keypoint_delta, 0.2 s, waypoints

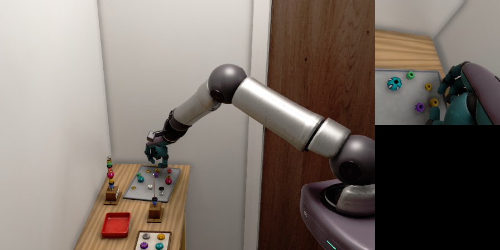R -118 792 1416, 0 100 -2, -68 1 73, 12, tips 18 28 107, 18 66 108, 6 44 74, -10 40 66, -22 39 60. Base. Camera 829, -1 41 91, 100 2 0

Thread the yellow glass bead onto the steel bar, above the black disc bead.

R499506515504501500498500507t500500500i500500500m500500499r500500500l500500500 B500500500
